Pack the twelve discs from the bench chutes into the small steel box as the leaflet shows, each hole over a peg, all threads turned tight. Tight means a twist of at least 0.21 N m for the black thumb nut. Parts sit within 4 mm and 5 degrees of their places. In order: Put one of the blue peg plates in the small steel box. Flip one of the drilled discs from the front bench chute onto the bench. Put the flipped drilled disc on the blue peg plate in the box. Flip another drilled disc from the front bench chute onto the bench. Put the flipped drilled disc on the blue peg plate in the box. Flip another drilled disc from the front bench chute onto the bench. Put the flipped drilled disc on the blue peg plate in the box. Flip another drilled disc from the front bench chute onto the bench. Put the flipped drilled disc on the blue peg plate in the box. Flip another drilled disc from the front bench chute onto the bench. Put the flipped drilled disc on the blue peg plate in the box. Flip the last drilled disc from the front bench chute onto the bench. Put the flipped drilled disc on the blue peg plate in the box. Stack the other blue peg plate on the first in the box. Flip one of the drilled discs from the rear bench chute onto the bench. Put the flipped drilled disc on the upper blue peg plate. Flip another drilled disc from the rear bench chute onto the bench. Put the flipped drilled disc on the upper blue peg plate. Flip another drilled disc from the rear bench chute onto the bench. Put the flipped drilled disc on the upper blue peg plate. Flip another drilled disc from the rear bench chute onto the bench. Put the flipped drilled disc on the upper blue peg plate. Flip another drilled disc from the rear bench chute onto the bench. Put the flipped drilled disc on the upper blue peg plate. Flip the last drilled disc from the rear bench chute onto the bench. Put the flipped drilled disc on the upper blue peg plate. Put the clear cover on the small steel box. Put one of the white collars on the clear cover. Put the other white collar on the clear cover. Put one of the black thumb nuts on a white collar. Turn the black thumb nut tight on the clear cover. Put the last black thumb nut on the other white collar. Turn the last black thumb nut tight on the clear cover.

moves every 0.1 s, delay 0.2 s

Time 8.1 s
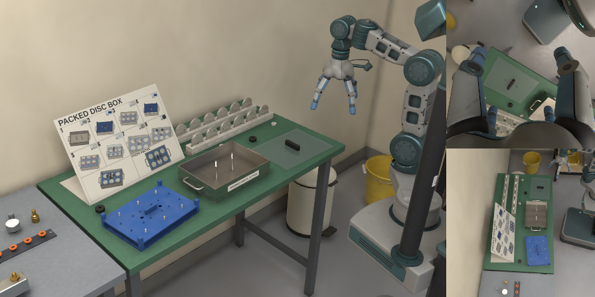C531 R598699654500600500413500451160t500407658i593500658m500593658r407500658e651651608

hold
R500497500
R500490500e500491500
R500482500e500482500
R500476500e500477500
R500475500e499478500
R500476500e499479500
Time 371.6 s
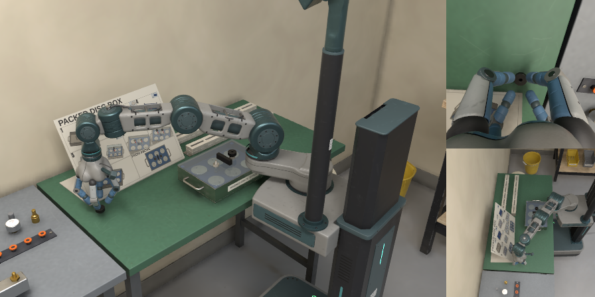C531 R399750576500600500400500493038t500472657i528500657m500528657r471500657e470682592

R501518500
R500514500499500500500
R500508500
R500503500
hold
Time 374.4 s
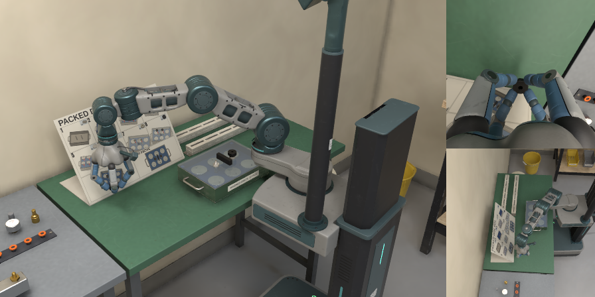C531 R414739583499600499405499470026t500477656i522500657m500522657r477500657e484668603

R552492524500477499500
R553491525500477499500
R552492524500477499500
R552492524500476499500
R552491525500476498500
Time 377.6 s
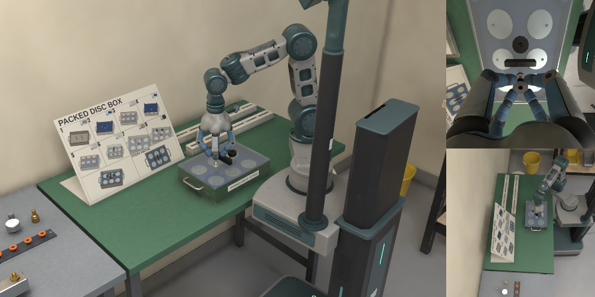C531 R493733620500600499496499400026t500478656i522500657m500522657r477500657e558638630

R500506500
R500506500
R500506500
R500504500
R500503500
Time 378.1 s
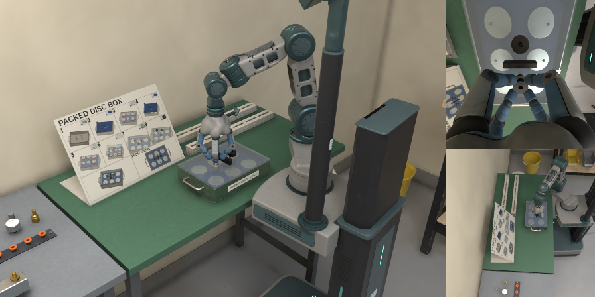C531 R493736620500600499496499400026t500478656i522500657m500522657r477500657e556638630

R500502500
R500502500
R500502500
R500502500t500509496m500484491
R500502500
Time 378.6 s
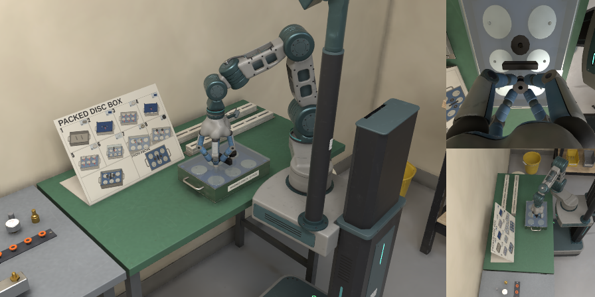C531 R493737620500600499496499400026t500477656i522500657m500522657r477500657e556639630

hold
R500502500
hold
hold
R500500500
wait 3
R500501500t500507497i487500494m500487494r513500494
R499501500501500501500t500503499i495500498m500495498r505500498
R499497500t500499500i501500500m500501500r499500500
R500492500500496500500t500498500i502500500m500502500r498500500
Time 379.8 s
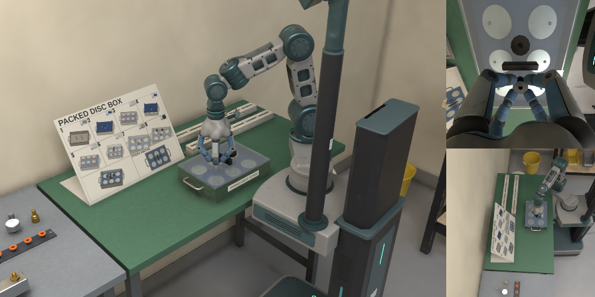C531 R493738620500600499496499400026t500477657i522500657m500522656r477500657e556639630

R499492500500479500500
R500495500500460500500
R500499500500449500500t500499500i502500500m500501500r498500500
R500500500500447500500m500502500
R500500500500447500500t500498501i502500500m500502501
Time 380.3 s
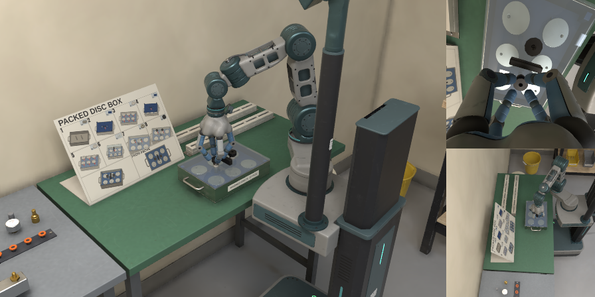C531 R493735620500600500535500406030t500475657i524500657m500524656r475500657e557638630

R500500500500448500500r499500500
R500500500500448500500
R500500500501451500500
R500500500501468500500
R500500500500488500500
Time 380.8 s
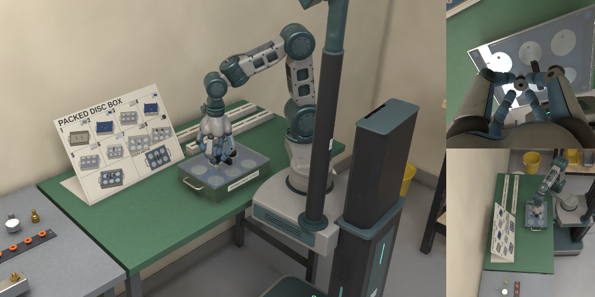C531 R493735620500600500599500483034t500473658i527500657m500527657r473500657e557638630

hold
hold
R500500500500502500500t500505500i495500500m500495500r505500500
R500500500500503500500
R500500500500504500500t500505500i495500500m500495500
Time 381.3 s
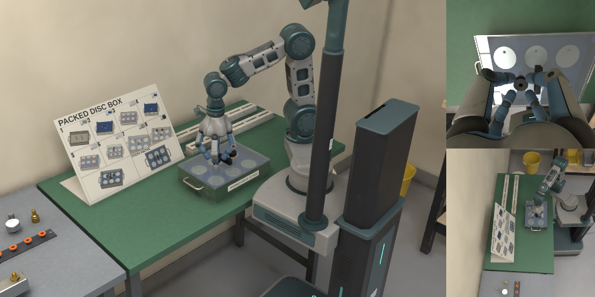C531 R493735620500600500600500493034t500473658i526500657m500526657r473500657e556638630

R500500500500504500500t500505500i495500500m500495500r505500500
R500500500500506500500t500505500i495500500m500498500r505500500
R500501500500512500500t500500499i500500499m500500499r502500500
R500501500500530500500t500504498i494500497m500493497r505500498
R500501500500549500500t500506497i491500496m500490496r507500496
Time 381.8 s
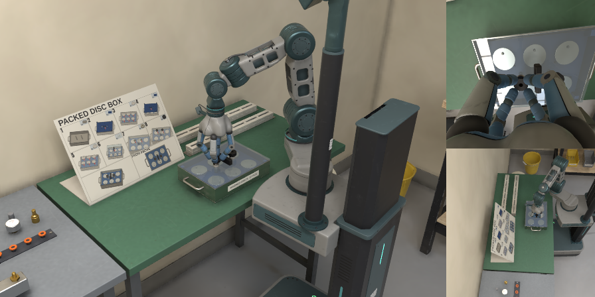C531 R493735620500600500598500481024t500480658i521500658m500522658r479500658e557638630

R500501500500559500500
R500501500500560500500r506500497
R500503500500560500500t500503499i495500498m500495498r504500498
R500503500500561500500i494500497m500493497r505500498
R500503500500561500500t500504498i492500496m500492496r506500497
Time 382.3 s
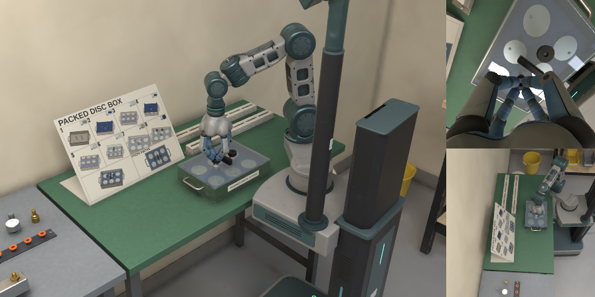C531 R493735620500600500547500412013t500484656i516500656m500516656r484500655e557638630

R500503499500560500500i491500496m500491496r508500497e500504498
R500503499500560500500t500505497i490500495m500490495r509500496
R500503499499561500500t500506497i489500494m500489494r510500495
R499503500499561500500m500488494
R499503500500560500500
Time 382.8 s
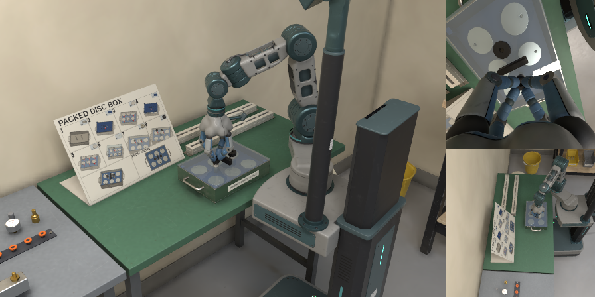C531 R493735620499600501442500418013t500484656i516500656m500516656r484500656e557638630

R499503499500560500500
R499503500499560500500
R499503500499561500500
R499503500500561500500
R499503500500560500500
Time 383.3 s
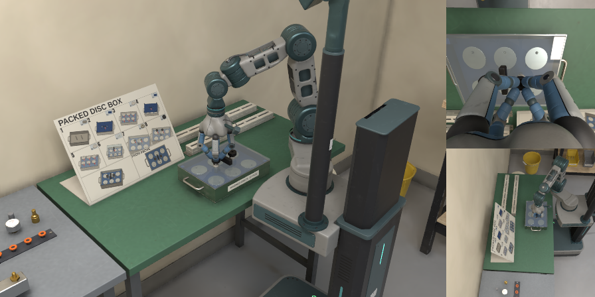C531 R493735620500600500401500515013t500484656i516500656m500516656r484500655e557638630

R499503500500560500500e501503497
R499503500500561501500
R499503500500561501500
R499503500499560500500
R499503500500560500500
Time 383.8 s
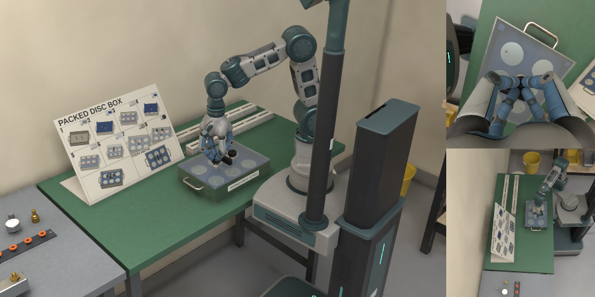C531 R493735620500600501469499595013t500484656i516500656m500516656r484500655e557639629

R500503500500561501500
R500503500500561501500
R500503500500561500500
R499503500500556500500
R500503500500536500500
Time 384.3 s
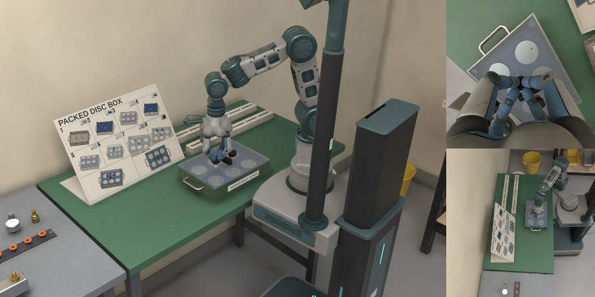C531 R493735620500600500578500562013t500484656i516500656m500516656r484500655e558639629

R500503500500514500500
hold
hold
R500500500500500500500
hold
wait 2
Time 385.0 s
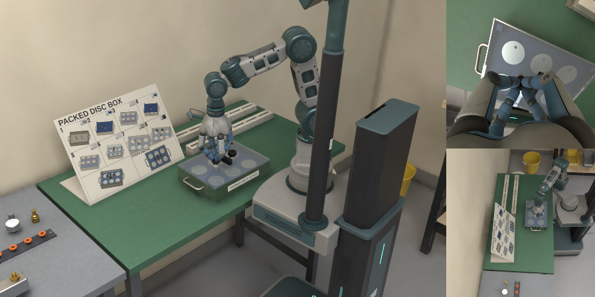C531 R493735620500600500594500534013t500484656i516500656m500516656r484500655e558640629

R500501500500496500500
R500502500500490500500t500504498i492500496m500492496r507500496
R500501500500481500500t500498500i500500499m500500499r500500499
R500501500500471500500t500493502i506500502m500506502r493500502
R500501500500458500500t500491502i508500502m500508502r492500502
R500501500500448500500t500492502i509500502m500509502r492500502
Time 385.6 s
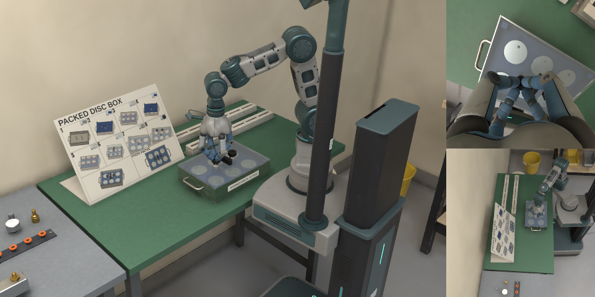C531 R493735620500600500588500547013t500484655i516500655m500516656r484500655e558639629

R500501500500443500500t500497501m500508502r496500501
R500500500500441500500i502500500m500502500
R500499500500441500500i499500500
R500500500500442500500i499500500m500498500
R500500500500442500500
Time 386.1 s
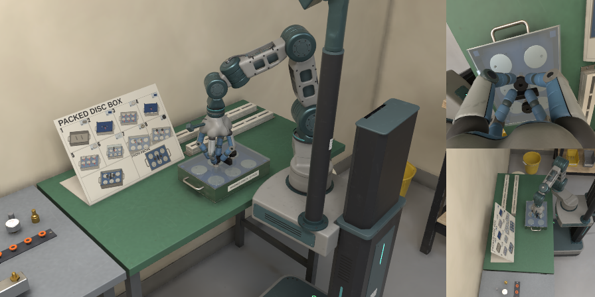C531 R493736620500600500516500599032t500475658i525500657m500526658r476500657e557639630

R499500500500441500500
R500500500500441500500
R500500500500442500500
R500500500500442500500
R500500500500441500500
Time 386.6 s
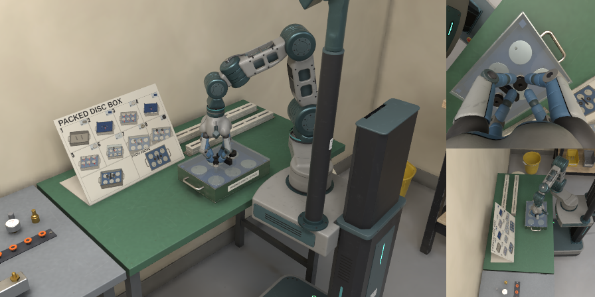C531 R493735620500600500415500553030t500475658i524500657m500524658r476500657e557638630

R500500500501441500500
R500500500501442500500
R500500500500442500500
R500500500500442500500
R500500500500441500500
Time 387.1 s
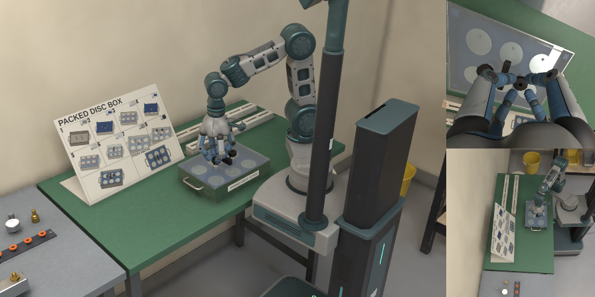C531 R493735620500600500413500451029t500475658i524500657m500524658r476500657e557638630

R500500500501441500500
R500500500501442500500
R500500500500442500500
R500500500500442500500
R500500500500442500500
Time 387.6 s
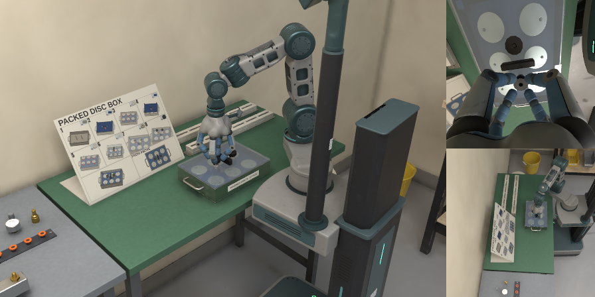C531 R493735620500600500491500400029t500475658i524500657m500524658r476500657e557637630

R500501500501441500500
R500501500501441500500
R500500500500442500500
R500500500500446500500
R501500500500465500500
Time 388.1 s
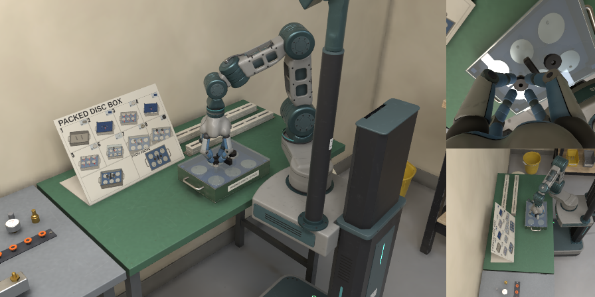C531 R493736620500600500583500444029t500475658i524500657m500524658r476500657e556637630

hold
R500500500500498500500
hold
hold
R500500500500502500500t500506500i496500500m500495500r505500500
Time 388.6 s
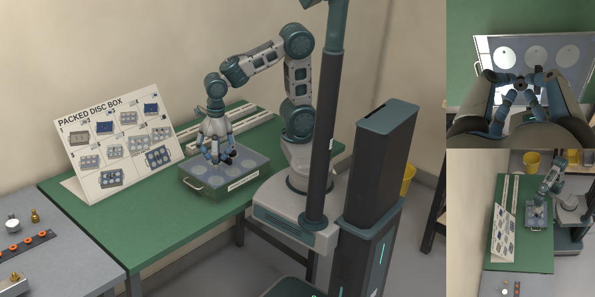C531 R493736620500600500600500493029t500475658i524500657m500524658r476500657e556637630

R500500500500504500500
R500500500500506500500t500506499i495500500m500494499r505500500
R500500500500511500500t500503499i499500500m500497499r501500500
R500501500500530500500t500506497i494500497m500491496r507500497
R500501500500549500500t500507497i492500496m500490495r508500496
R500501500500559500500t500506497
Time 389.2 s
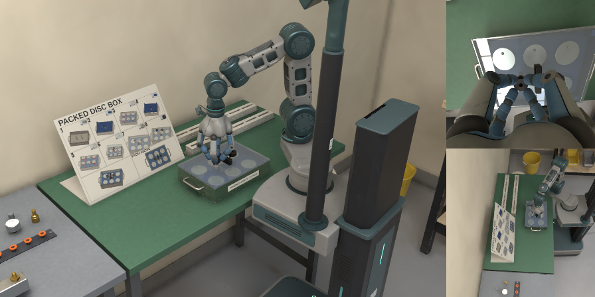C531 R493736620500600500599500484023t500479658i522500658m500522658r479500658e556637630

R500501500500561500500i495500498
R501502500500561500500t500504498i496500498m500494498r504500498
R501503500500561500500i495500498m500494498r504500498
R500503500500561500500t500504498i494500497m500492497r506500497
R500503500500560499500t500505498i493500497m500491496r507500497
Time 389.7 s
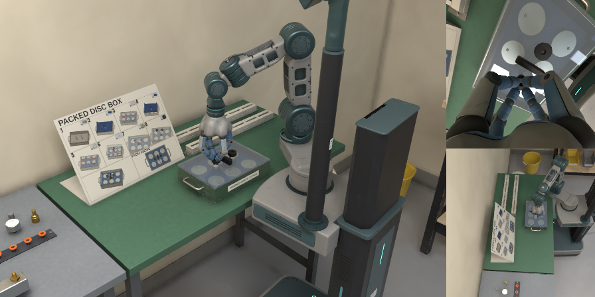C531 R493735620500600500539500408013t500484656i517500655m500516656r485500655e556637630

R500503500500560500500t500506497i491500496m500490495r508500496
R500503499500561500500t500507497i490500495m500489494r509500495
R500503499499561500500
R500503499499561500500
R500503499500560500500
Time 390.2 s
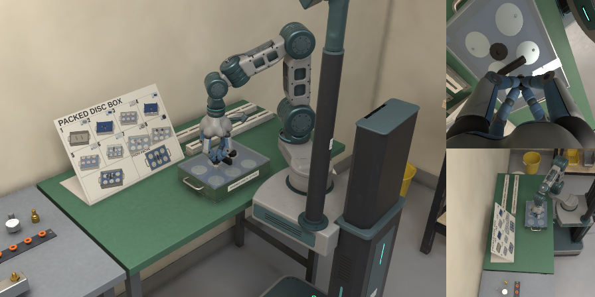C531 R493735620499600501435500424013t500484656i517500655m500516656r485500655e556637630

R500503499500560500500
R499503499499561500500
R499503499499561500500
R499503499500560500500
R499503499500560500500
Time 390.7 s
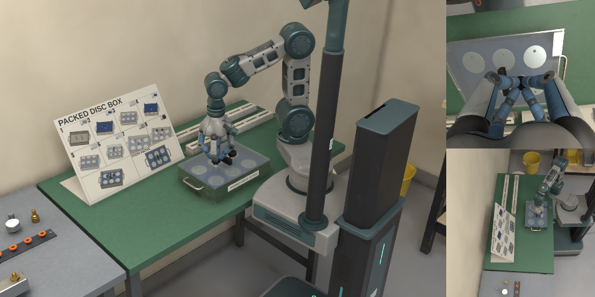C531 R493735620500600500407500536013t500484656i517500655m500516656r485500655e556637630

R499503500500561501500e501503501
R499503500500561501500
R499503500500561501500
R499503500500561500500
R499503500500561500500
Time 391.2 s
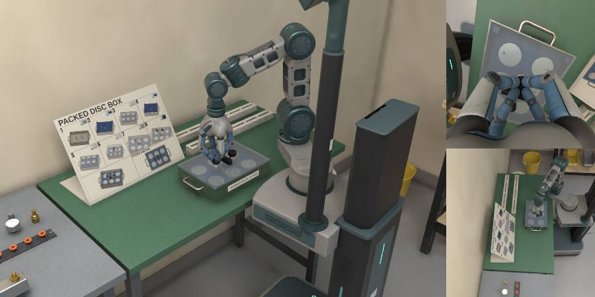C531 R493735620500600500479500598013t500484656i517500655m500516656r485500655e556638630

R499503500500561500500
R499503500500561500500
R499503500500556500500
R499503500501536500500
R500503500501514500500
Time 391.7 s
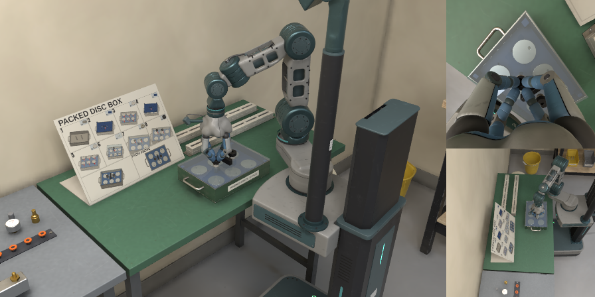C531 R493736620500600500584500554013t500484656i517500655m500516656r485500655e556637630

Re500501501
hold
hold
hold
R499500500500500500500
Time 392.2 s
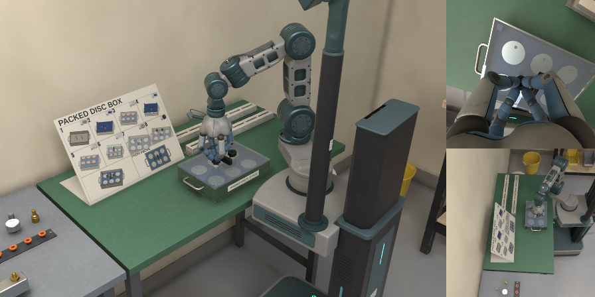C531 R493736620500600500594500534013t500484656i517500655m500516656r485500655e557638630

hold
hold
hold
R500500500
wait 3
Rm500488494r510500495
R500501500500496500500t500505497i492500496m500490495r508500496
R500502501500490500500t500499500i498500499m500498499r501500499
R500501501500481500500t500493501i505500501m500505501r494500501
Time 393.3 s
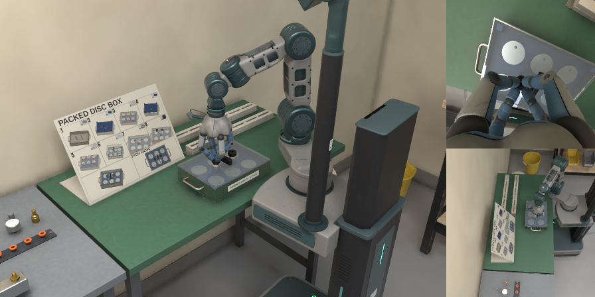C531 R493736620500600500594500534013t500484656i517500655m500516656r485500655e557638630

R499501501500472499500t500492502i507500502m500508502r491500502
R499501500500459499500t500491502i508500502m500509502
R500500500500448500500t500497501i504500502m500508502
R501500500500442501500i502500501r498500501
R500500500500441500500m500501501
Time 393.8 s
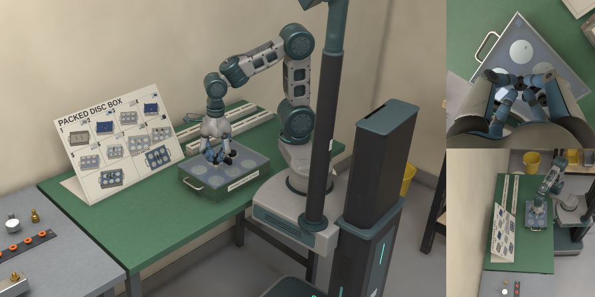C531 R493736620500600500564500577029t500476657i523500657m500523657r477500657e556638630

R500500500500441500500m500498500
R500500500500442500500
R501500500500442500500
R500500500500441500500
R499500500500441500500
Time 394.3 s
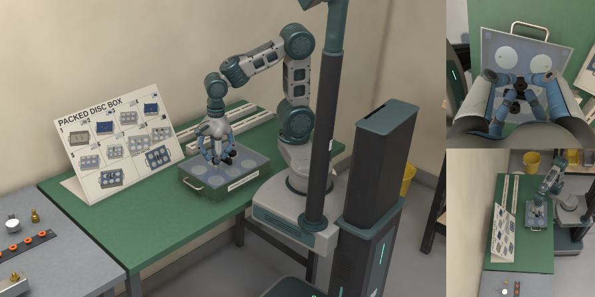C531 R493736620500600500464500593030t500476658i524500658m500524658r476500657e557638630

R500500500500441500500
R500500500501442500500
R500500500501442500500
R500500500500441500500
R500500500500441499500
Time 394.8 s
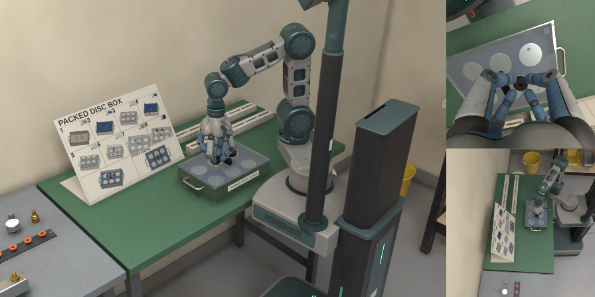C531 R493736620499600500401499512029t500476658i524500658m500524658r476500657e557638630

R500500500500442500500
R500500500500442500500
R500500500501441500500
R500500500501441500500
R500500500500442500500
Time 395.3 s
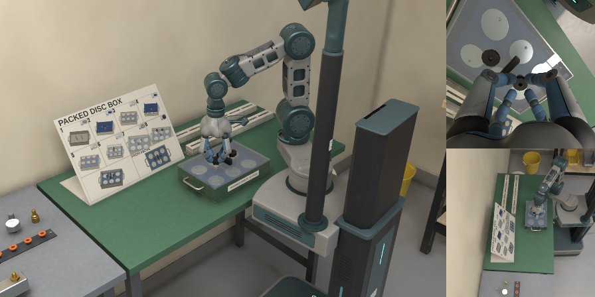C531 R493736620500600500442500419029t500476658i524500658m500524658r476500657e556638630

R500500500500442500500
R500500500500441500500
R500500500500441500500
R500500500500442500500
R500501500500442501500
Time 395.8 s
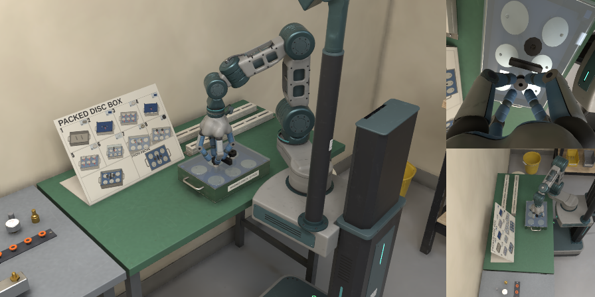C531 R493736620500600500534500406029t500476658i524500658m500524658r476500657e556638630

R500501500500441501500
R500500500500445500500
R500500500500465500500
R500500500
hold
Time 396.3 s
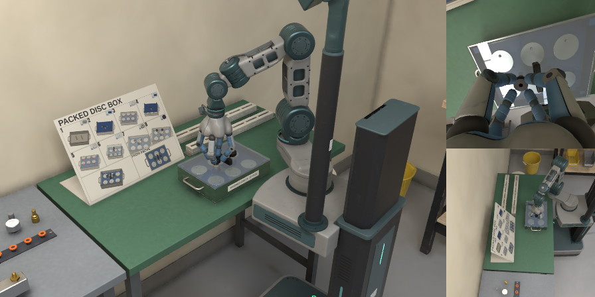C531 R493736620500600500599500483029t500476658i524500658m500524658r476500657e556638630

hold
R500500500500502500500t500505500i495500500m500494500r505500500
R500500500500503500500
R500500500500506500500t500505500i494500500m500499500r505500500
R500500500500512500500t500502499i496500498m500496498r503500499
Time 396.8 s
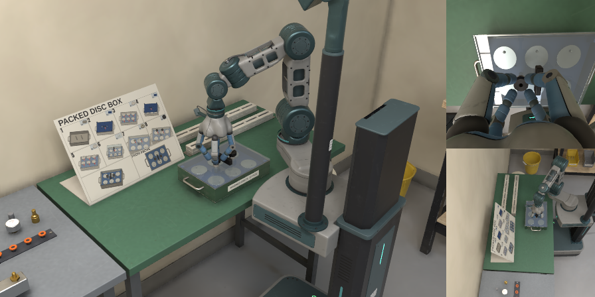C531 R493736620500600500600500493027t500477658i524500658m500523658r476500658e556638630

R500501500500530500500t500506497i491500495m500489495r508500496
R500501500500549500500
R500501500500559500500m500491496
R500501500500561500500
R500502500500561499500t500503499i495500499m500494498r504500499
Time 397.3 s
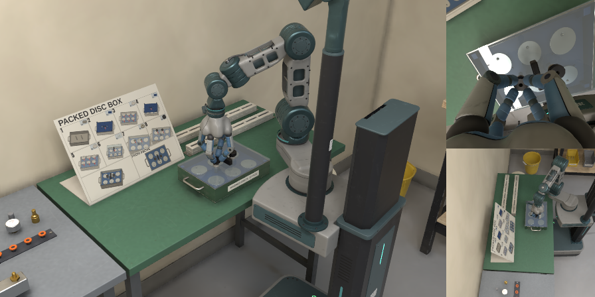C531 R493736620499600500582500443017t500482656i517500656m500518657r483500656e557637630

R500503500500561499500i494500498m500493497r505500498
R500503500500561500500t500504498i493500497m500492496r506500497
R500503500500561500500t500504498i491500496m500491495r507500496
R500503500500561500500t500505497i490500495m500490495r509500495
R500503500500561500500t500506497i489500495m500488494r510500495
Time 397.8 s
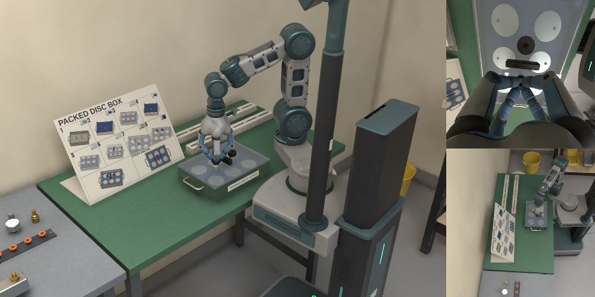C531 R493736620500600500496500400013t500484656i516500656m500516656r484500655e557637630

R500503500500561500500
R500503500499561500500
R500503500499560500500e498501503
R500503499500560500500
R500503499500561500500
